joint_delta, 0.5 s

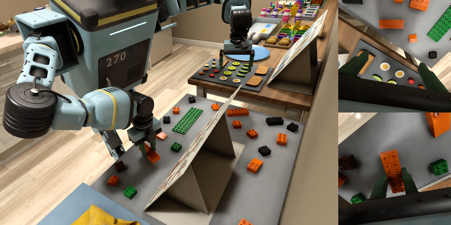R joints 108 38 -118 124 -113 67 -79, 351 -157 49, 1 1 -100, 17 99 1, 31. L joints 134 68 -118 119 93 -78 -10, 418 338 200, -1 0 -100, -87 -50 1, 110. Torso joints 434. Base. Camera 847 -529 652, -57 58 -58, 74 66 -8

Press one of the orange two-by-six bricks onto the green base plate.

R480292615444570604960470 B500500500
